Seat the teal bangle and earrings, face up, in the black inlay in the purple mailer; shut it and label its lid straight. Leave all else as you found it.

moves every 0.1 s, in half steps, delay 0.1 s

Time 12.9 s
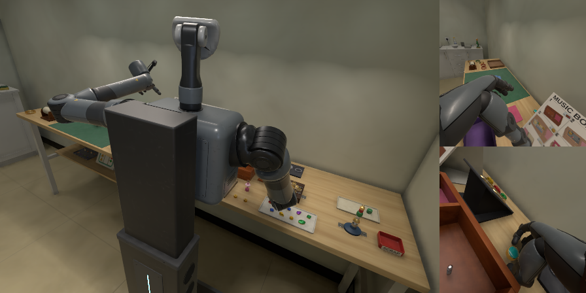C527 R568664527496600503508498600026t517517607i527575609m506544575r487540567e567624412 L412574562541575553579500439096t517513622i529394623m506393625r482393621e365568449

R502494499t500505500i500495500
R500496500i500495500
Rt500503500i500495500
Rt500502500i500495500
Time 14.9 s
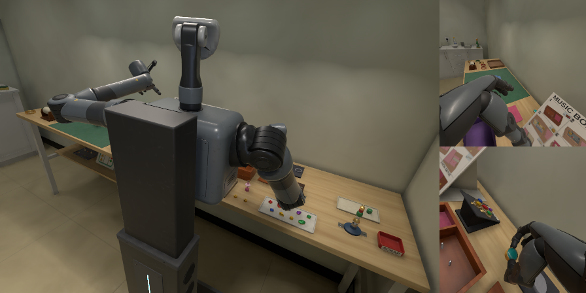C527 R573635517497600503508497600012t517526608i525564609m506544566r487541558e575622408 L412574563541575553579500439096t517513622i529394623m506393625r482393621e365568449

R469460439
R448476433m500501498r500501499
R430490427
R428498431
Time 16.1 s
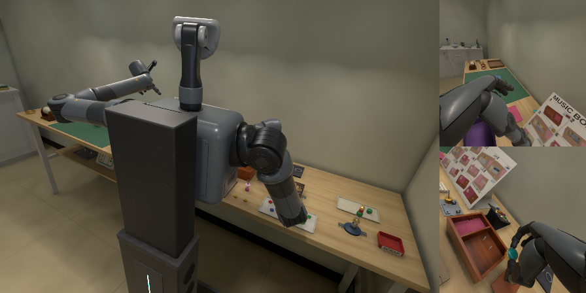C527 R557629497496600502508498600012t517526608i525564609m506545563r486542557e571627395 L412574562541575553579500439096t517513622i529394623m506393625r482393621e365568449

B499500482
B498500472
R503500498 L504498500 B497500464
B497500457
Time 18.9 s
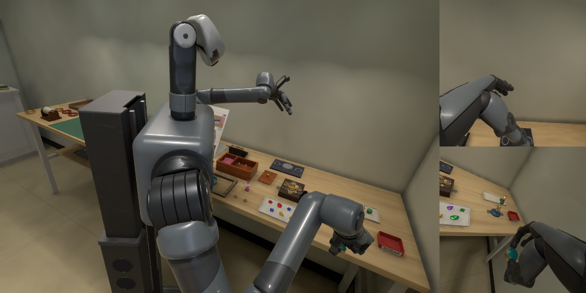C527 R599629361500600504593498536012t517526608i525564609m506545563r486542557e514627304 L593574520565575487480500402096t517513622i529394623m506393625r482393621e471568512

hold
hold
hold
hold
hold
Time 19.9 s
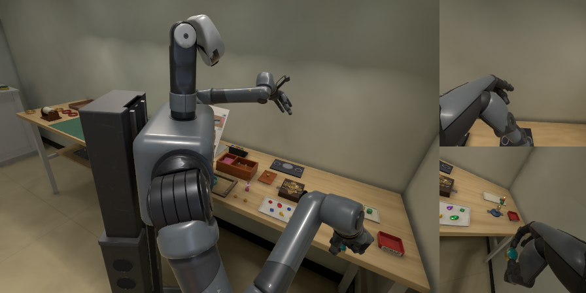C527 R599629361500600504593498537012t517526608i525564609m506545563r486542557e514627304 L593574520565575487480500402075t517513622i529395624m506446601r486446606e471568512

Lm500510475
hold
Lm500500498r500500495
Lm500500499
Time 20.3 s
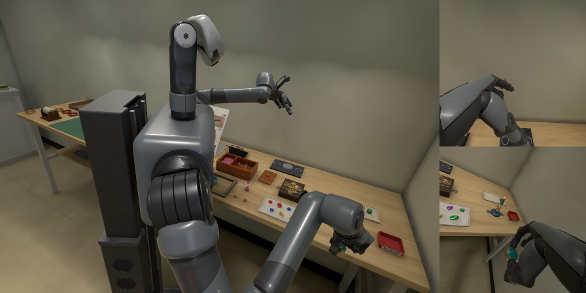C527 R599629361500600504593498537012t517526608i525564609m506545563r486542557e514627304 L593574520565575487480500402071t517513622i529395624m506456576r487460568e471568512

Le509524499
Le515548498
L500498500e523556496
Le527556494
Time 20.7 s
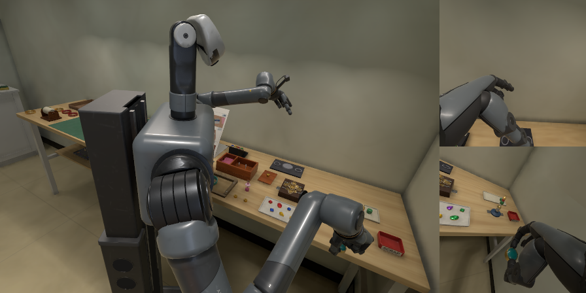C527 R599629361500600504593498537012t517526608i525564609m506545563r486542557e514627304 L593574520565575487480500402071t517513622i529395624m506456575r487460567e474576511

Le527556491
Le528558488
Le535558484
L503506501501502502500t500497501i499508502e534554483
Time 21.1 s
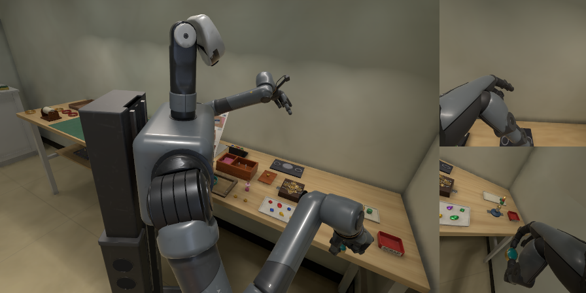C527 R599629361500600504593498537012t517526608i525564609m506545563r486542557e514627304 L593574520565575487480500402071t517513622i529395624m506456575r487460567e481589509

L511534503507510508500t500492502i499513502e516532488
L519566505512520516500t500488501i499515498
L522582506515526522500t500489501i499511495
L522582506515526522500t500490497i499510489
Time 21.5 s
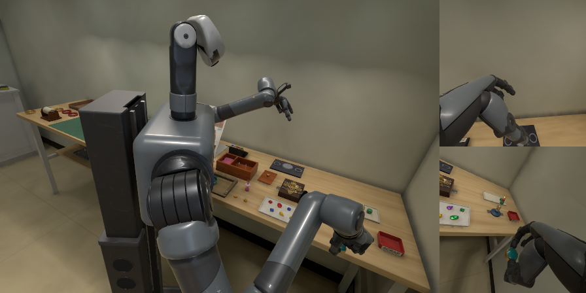C527 R599629361501600504593498537012t517526608i525564609m506545563r486542557e514627304 L597589521553584485465505406049t517500624i527413621m506456575r487460567e482593507

L522582506514524520500t500490492i500505494
L522582506514524520500t500491490i500504494e500488504
L522584506515526522500t500495493e506484506
L522582506514526520500t500497498i500502499e513486506
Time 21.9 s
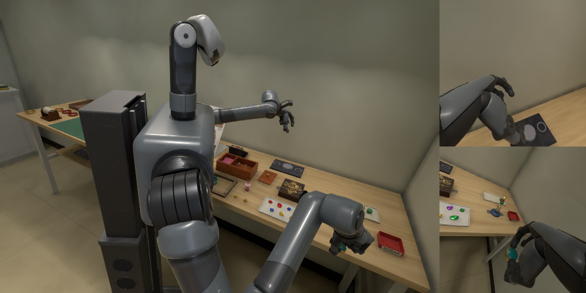C527 R599629361501600504593498537012t517526608i525564609m506545563r486542557e514627304 L601605522538592485449507414036t517490615i527419614m506456575r487460567e483590508

L522582506514526520500t500494501i500507498m500500498r500500498
L522582506514524520500t500499500i500501500m500500499r500500499
L522582506514524520500t500496499i500503499m500500498r500500498
L524582505514526520500t500493498i500505499m500500497r500500497
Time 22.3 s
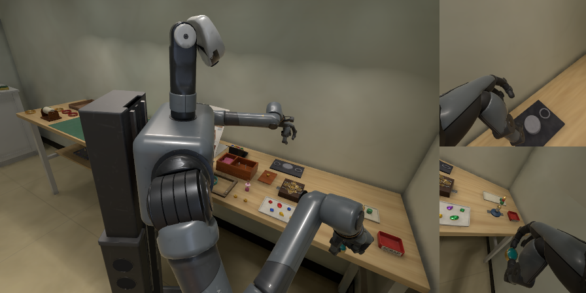C527 R599629361501600504593498537012t517526608i525564609m506545563r486542557e514627304 L605624524520597490432506427031t517487615i527422613m506456574r487460566e488589509

L523582503514526520500t500502497i501497500m500500501r500500501
L521582504514524520500
L518580503512518516500
L513576502509514511500
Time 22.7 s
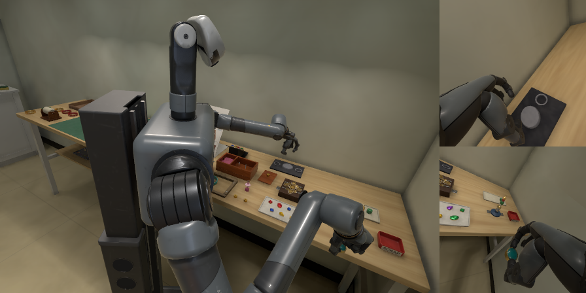C527 R599629361501600504593498537012t517526608i525564609m506545563r486542557e514627304 L610644525503600498419501441034t517488612i527419613m506456575r487460566e497592507

L505572501506508506500t500501500
L502564499
L499540498
hold
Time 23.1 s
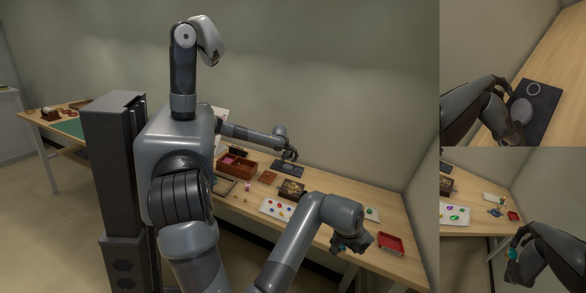C527 R599629361500600504593498537012t517526608i525564609m506545563r486542557e514627304 L611655525501600500418501443034t517489612i527419613m506456575r487460566e499597504

hold
hold
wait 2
L503502501
Rt502506497r500501500 L504506502498500501500
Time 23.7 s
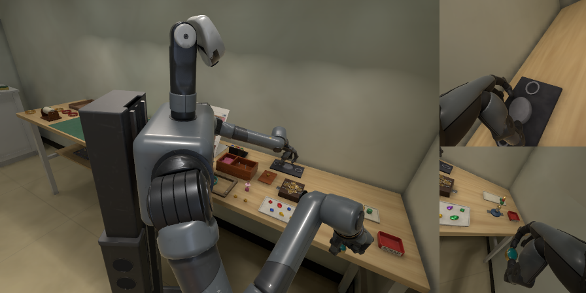C527 R599629361500600504593498537012t517526608i525564609m506545563r486542557e514627304 L610655525501600500418501443034t517489612i527419613m506456575r487460566e499597504

L505510501
L504510500497502499500
L504510500
L503510501
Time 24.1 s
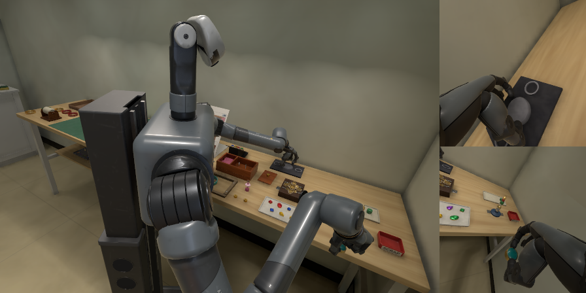C527 R599629361500600504593498537012t517527608i525564610m506545563r486543557e514627304 L612658525501600498417500444034t517489612i527419613m506456575r487460566e501598503

L500510500e503498501
L498510501
L498510501
L500512500
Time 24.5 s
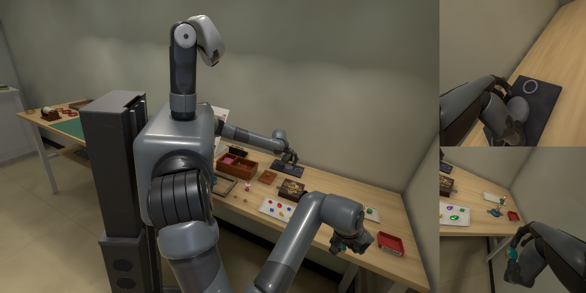C527 R599629361500600504593498537012t517527608i525564610m506545563r486543557e514627304 L612660525501600498417500444035t517489612i527419613m506456575r487460566e501598503

L500512500
L500514500
L500500500t500500501
hold
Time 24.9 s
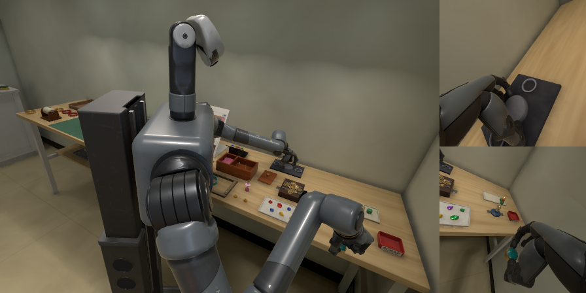C527 R598629361501600504593498537012t517527608i525564610m506545563r486543557e514627304 L612660525501600498417500444035t517489612i527418613m506456575r487460566e501599503

hold
hold
hold
hold
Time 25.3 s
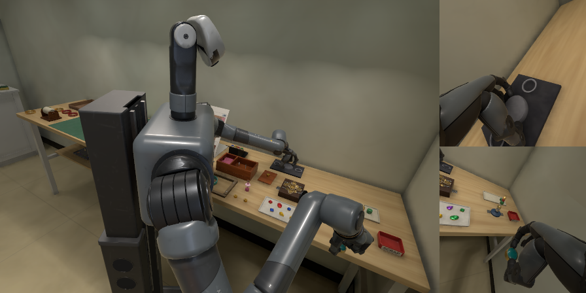C527 R599629361500600504593498537012t517527608i525564610m506545563r486543557e514627304 L612660525501600498417500444036t517489612i527419613m506456575r487460566e501599503

L501496502t500499500
L500492500t500497500i500502500
L500494500t500494499i499505499m500500499r500500499
Li499505499m500500497r500500497
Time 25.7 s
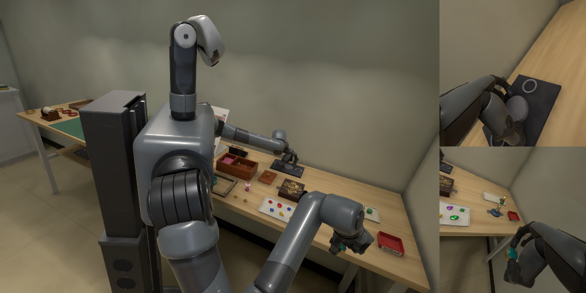C527 R599629361500600504593498537012t517527608i525564610m506545563r486543557e514627304 L612659525501600498417500444032t517487612i527420613m506456575r487460566e501598503

hold
Lm500500497r500500497
Lt501496499i500504499m500500498
Lm500500498r500499498
Lt501494499i500505498m500500498
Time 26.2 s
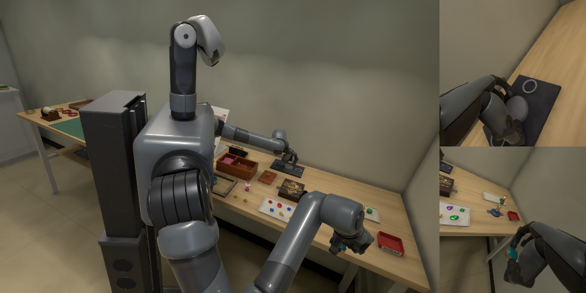C527 R599629361500600504593498537012t517527608i525564610m506545563r486543557e514627304 L612659525501600498417500444031t517486611i527421613m506456570r487459562e501598503

Li500506498m500500498r500499498
Lt501493499i500507498m500500498
Lt501492499m500500498r500500498
Lt501491499i499508498m500500498
L500498500i499509498m500500498
L500496500t501490498i499510497r500499499
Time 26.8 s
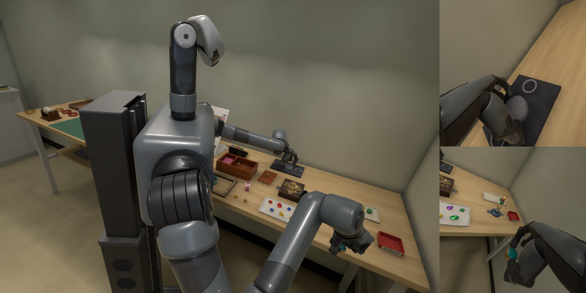C527 R599629361500600504593498537012t517527608i525564610m506545563r486543557e514627304 L612659525501600498417500444031t517486612i527421612m506456567r487458559e501598503

L500496500500498500500
L500496500t502488498i499511497m500500498r500499498
L500496500
L500492500
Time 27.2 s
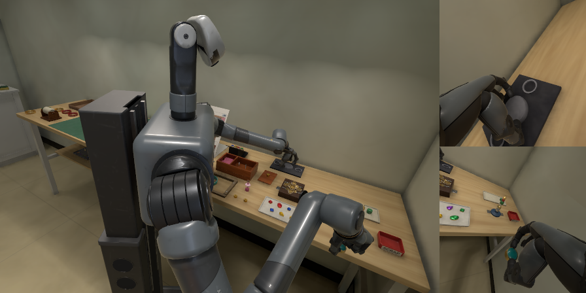C527 R599629361500600504593498537012t517527608i525564610m506545563r486543557e514627304 L612659525501600498418500443031t516486611i527421612m506456565r486457558e501598503

L499486498
L499476498
L500466500
L500462500498500501500
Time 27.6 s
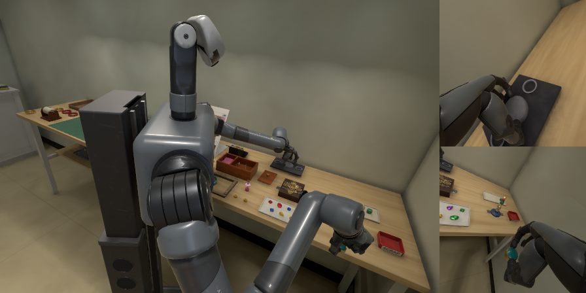C527 R599629361500600504593498537012t517527608i525564610m506545563r486543557e514627304 L612655525501600498418500443031t516486612i527421612m506456564r486457557e500596504

L500474500
hold
hold
hold
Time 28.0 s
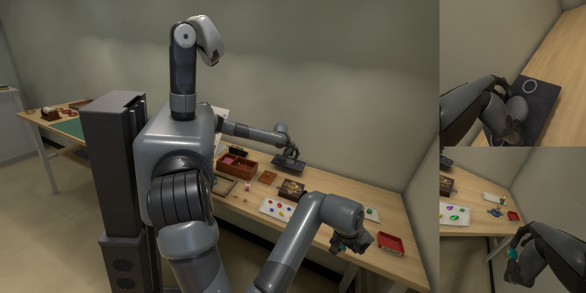C527 R599629361500600504593498537012t517527608i525564610m506545563r486543557e514627304 L612651525501600497418499443031t516486612i527421612m506456564r486457557e500595505

L497470499
L495438499
L495426499
L495428499
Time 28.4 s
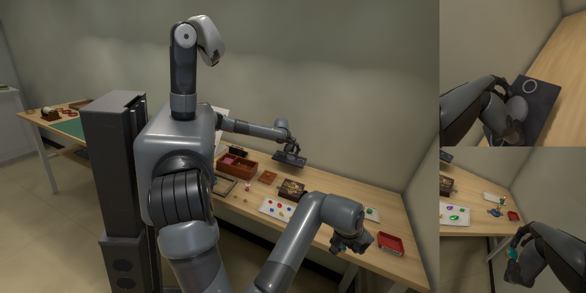C527 R599629361500600504593498537012t517527608i525564610m506545563r486543557e514627304 L611638525501600498418500443031t516486612i527421612m506456564r486457557e499590507

L495428499
L495430499e494462513
L495428499
L495426499
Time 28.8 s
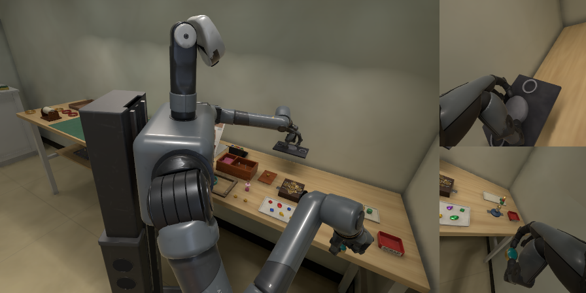C527 R599629361500600504593498537012t517527608i525564610m506545563r486543557e514627304 L610622525501600498418500443031t516486612i527421612m506456564r486457557e498583510

L495428499
L495430499
L495430499
L495428499
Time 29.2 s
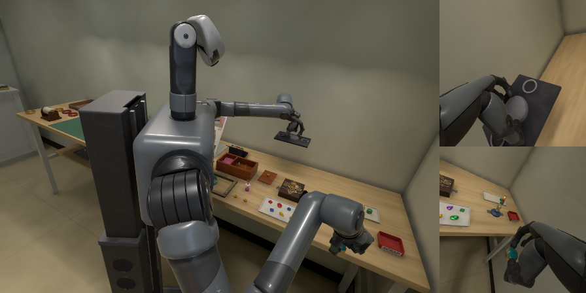C527 R599629361500600504593498537012t517527608i525564610m506545563r486543557e514627304 L609609525501600498418500443031t516486612i527421612m506456564r486457557e498577511

L493428500
L496432500
L497458499t503487498i499512497m500499499r500500499
hold
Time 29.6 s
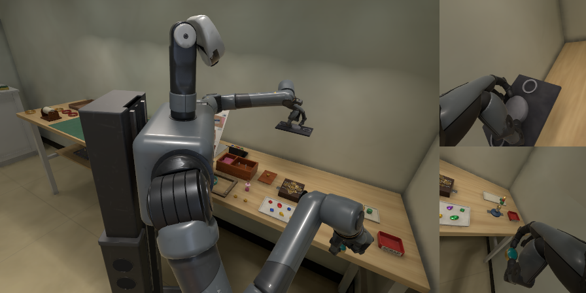C527 R599629361500600504593498537012t517527608i525564610m506545563r486543557e514627304 L607596524501600497418500443031t516486612i527421612m506456564r486457557e498572512

hold
hold
hold
L500498500
B495500496
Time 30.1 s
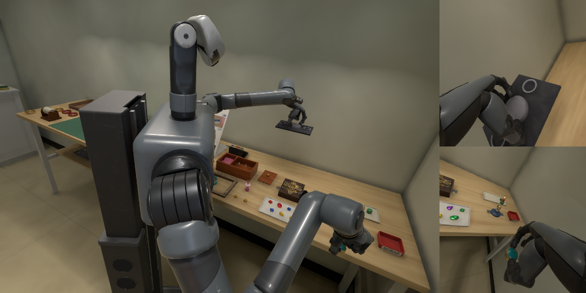C527 R599629361500600504593498537012t517527608i525564610m506545563r486543557e514627304 L607596525501600497418499443031t517486612i527421613m506455563r486457556e498572512

B487500489
B478500481
B470501473
R494496497 L494494497 B461501467
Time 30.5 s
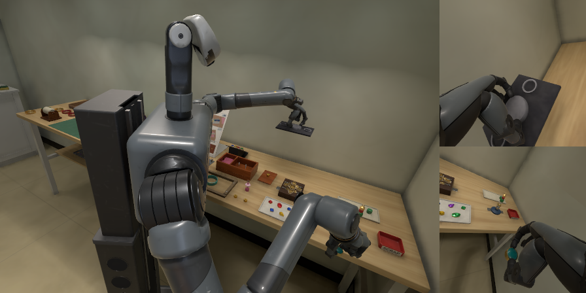C527 R591629356500600504594498533012t517527608i525564610m506545563r486543557e501627301 L606596520501600497416499446031t517486612i527421613m506455563r486457556e496572510

L498496497 B454502461
B447502457
L497500499 B442503452
B437503449
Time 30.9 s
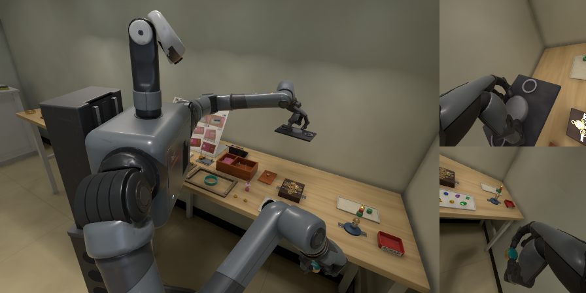C527 R566629342501600504598498521012t517527608i525564610m506545563r486543557e467627299 L601596502500600497410499457031t517486612i527421613m506455563r486457556e490572506

B435503446
B432504444
R497498499 B432504444
B432504445
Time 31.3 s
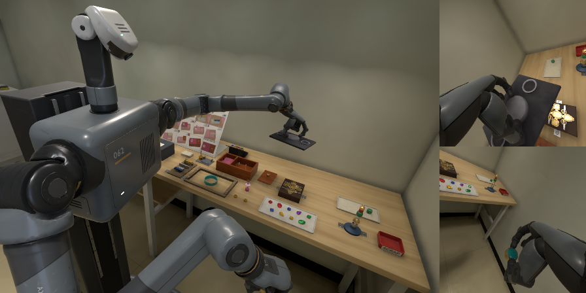C527 R527629328502600504600498504012t517527608i525564610m506545563r486543557e423627302 L590596479500600497404499473031t517486612i527421613m506455563r486457556e482572503

B433503447
B436503448
B439503450
R501500502 B445503454
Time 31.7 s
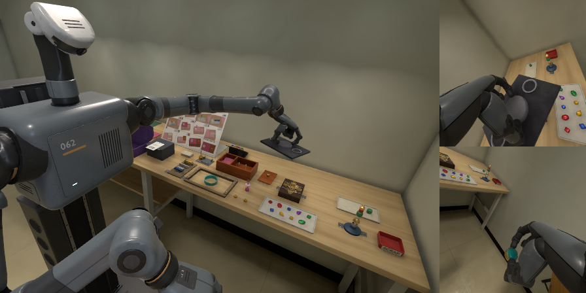C527 R488628321503600504599498488012t517527608i525564610m506545563r486543557e382627313 L575596460500600497401499490031t517486612i527421613m506455563r486457556e472572501

B451502460
L503502501 B458502467
B466501473
R504502500 B474501479
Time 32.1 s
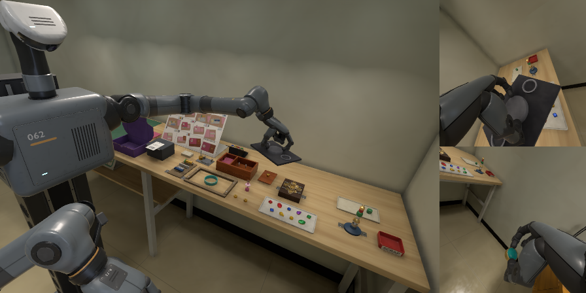C527 R460628320503600503597498476012t517527608i525564610m506545563r486543557e356627324 L562595448499600497400500502031t517486612i527421613m506455563r486457556e466572501

R504502500 B483501487
L503502501 B492501494
R504502500 B495501502
L504502500 B491501510
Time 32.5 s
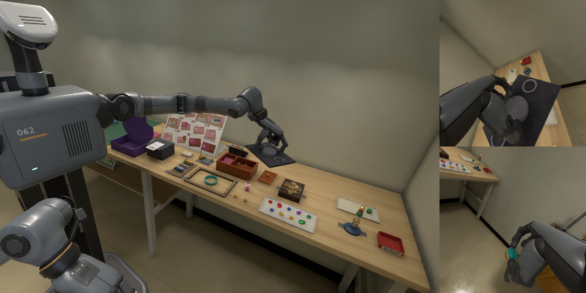C527 R452629321503600503596498473012t517527608i525564610m506545563r486543557e350627327 L558595446499600497400500505031t517486612i527421613m506455563r486457556e463572502

B482500521
L494494506 B472500535
L492494509 B463499547
R495494507 L492496509 B457498556
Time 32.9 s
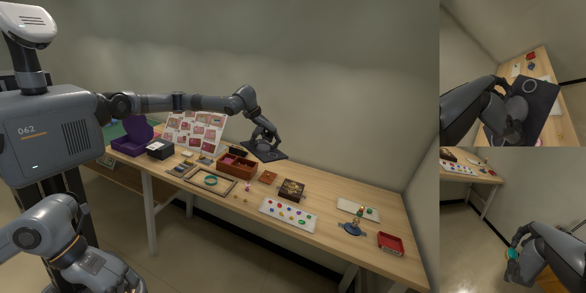C527 R451629332502600504598498479012t517527608i525564610m506545563r486543557e348627333 L549596463499600498400499498031t517486612i527421613m506455563r486457556e447572516

L496498505 B450497564
L498498501 B444496570
R498498501 B440495575
Rt502505498i499492496 L492494502 B437495578
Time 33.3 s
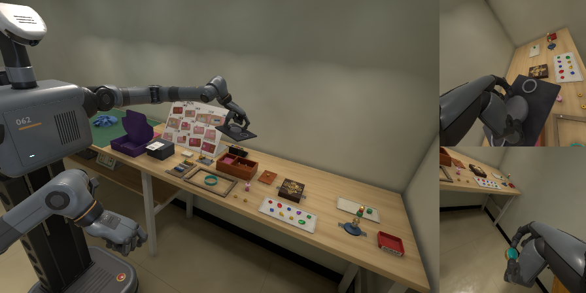C527 R445629368502600504600498501012t517527608i525564610m506545563r486543557e346627344 L512596517500600497403499477031t517486612i527421613m506455563r486457556e405572544

B433494579
B431494581
B432494580
B433494577
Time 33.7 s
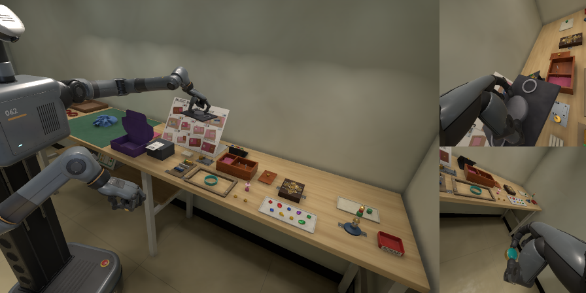C527 R432628400501600504598498522012t518526608i525564609m506545563r486543557e339627357 L465596561501600497410499456031t517486612i527421613m506455563r486457556e348572566

B435494574
B439495568
B444496561
B450496555
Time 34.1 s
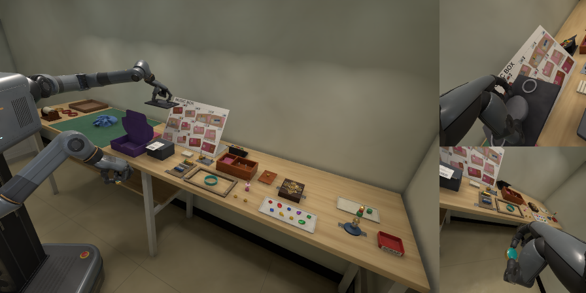C527 R410628430500600504590498543012t518526608i525564609m506545563r486543557e329627367 L406596594501600497422499437031t517486612i527421613m506455563r486457556e293572572

R504504495 L507500496 B456497550
B463497540
L505502497501500502500 B471498530
R505502497 B480498520
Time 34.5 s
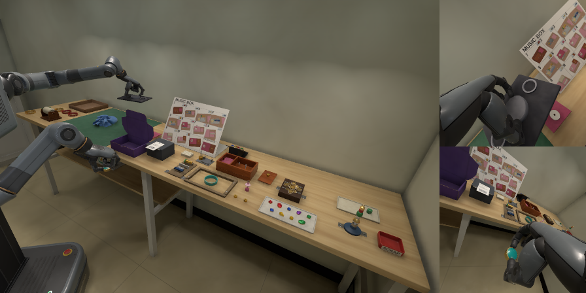C527 R392628446500600504583498556012t518526608i525564609m506545563r486543557e322627372 L364596608502600498432499426031t517486612i527421613m506455563r486457556e258572571

R505502497 L508500498 B490498509
L511500498
R506504499
hold
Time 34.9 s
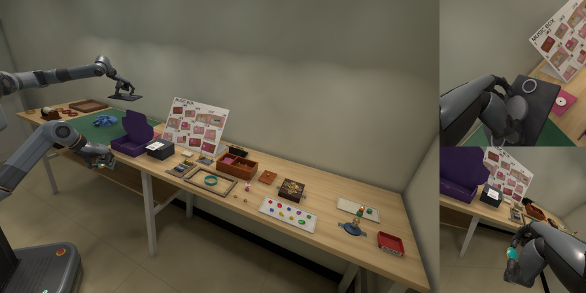C527 R389629448500600504581498558012t518526608i525564609m506545563r486543557e321627372 L357596609501600498434499425031t517486612i527421613m506455563r486457556e255572570

hold
hold
hold
hold
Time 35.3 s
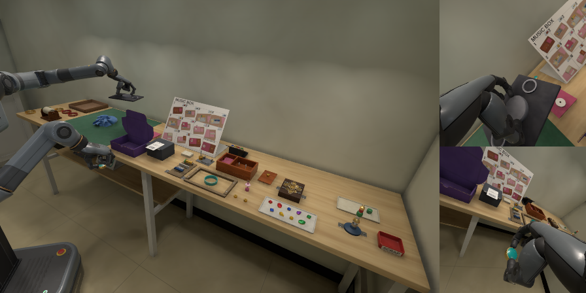C527 R388629448500600504581498558012t518526608i525564609m506545563r486543557e321627372 L357596609501600498434499425031t517486612i527421613m506455563r486457556e255572570

hold
hold
hold
L491498464500502500500 B500500500
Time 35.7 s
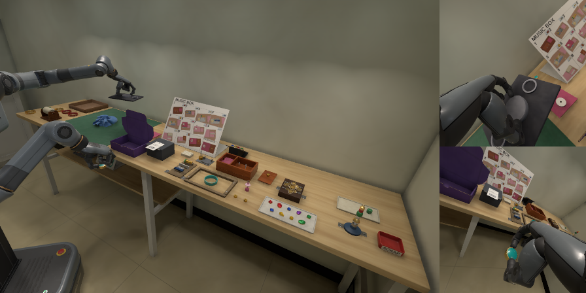C527 R389629449499600504581498558012t518526608i525564609m506545563r486543557e321627372 L357596609501600498434499425031t517486612i527421613m506455563r486457556e254572570

L484500428500506500500
L480500414502506499500
L480498414500506500500
L480500414500506500500
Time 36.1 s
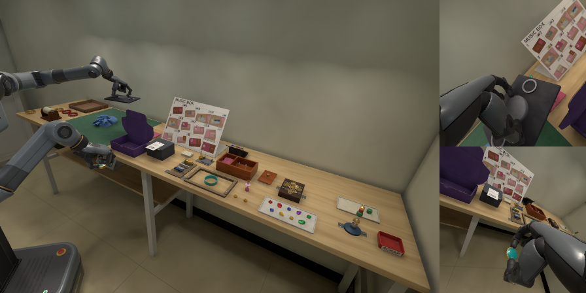C527 R389629449499600504581498559012t518526608i525564609m506545563r486543557e321627372 L353596595502600499432500427031t517486612i527421613m506455563r486457556e247574569

L481500416500506500500
L481500416498506501500
L483500415499506503500
L485502418501506502500
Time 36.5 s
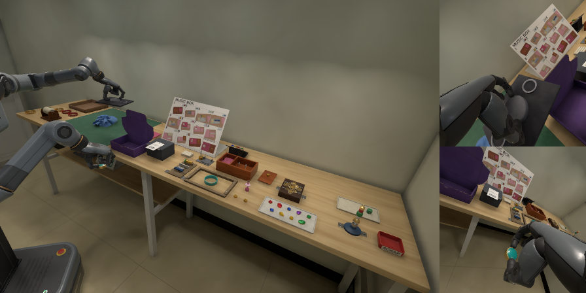C527 R389629449499600504581498558012t518526608i525564609m506545563r486543557e321627372 L349596577502600499429500430031t517486612i527421613m506455563r486457556e244577567

L487504422500508500500
L493514432
L503522441500506500500e504490502
Rt500505498 L515532450500506500500
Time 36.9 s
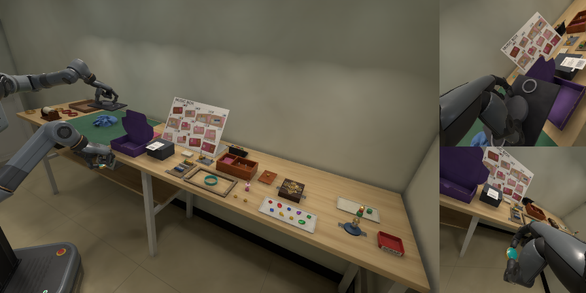C527 R389629449499600504581498558012t518526608i525564609m506545563r486543557e321627372 L347599559502600500425501434031t517486612i527421613m506455563r486457556e243577567

L524544458500506500500
L533552469500506500500
L541560479500506500500
L546564483500506500500
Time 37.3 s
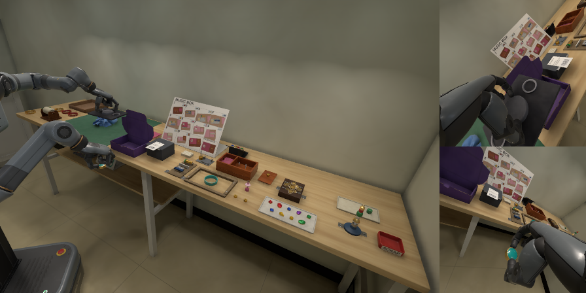C527 R389629448499600504581498558012t517526608i525564609m506545563r486543557e321627372 L354610552501600501422501437031t517486612i527421613m506455563r486457556e249574569

L548566484499506498500
L548566484499506498500
L548568484499506498500
L547566485501506497500
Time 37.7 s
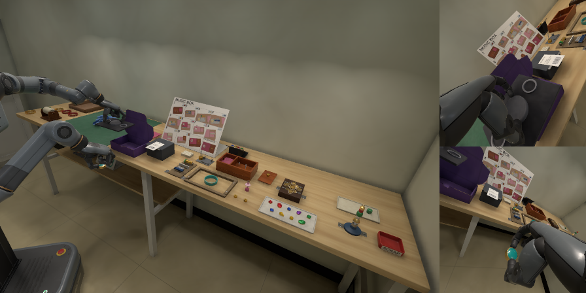C527 R389629449499600504581498558012t517526608i525564609m506545563r486543557e321627372 L365624548501600500420501441031t517486612i527421613m506455563r486457556e259584568

L543564487502506499500
L536556495
L528548505499504498500
L520540514
